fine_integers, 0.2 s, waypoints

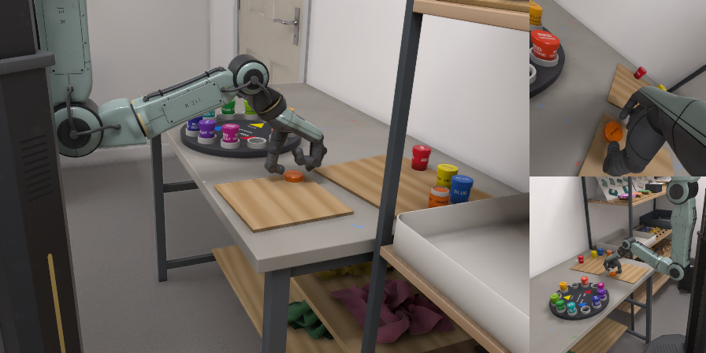R 424 -270 825, 0 0 -100, 78 -63 0, 32, tips 21 21 131, 22 91 132, 8 52 89, -13 48 79. Base. Camera -564 -766 1273, 80 46 -39, 51 -86 3
42428,-27006,82499,-28358,-13513,-24,3166,2114,2105,13068,2153,9135,13215,791,5227,8913,-1340,4802,7935,0,0,0

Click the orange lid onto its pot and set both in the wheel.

42415,-27006,81432,-28361,-13514,-20,3167,2125,2071,13125,2176,9175,13244,793,5237,8878,-1339,4802,7945,-6,1,-2
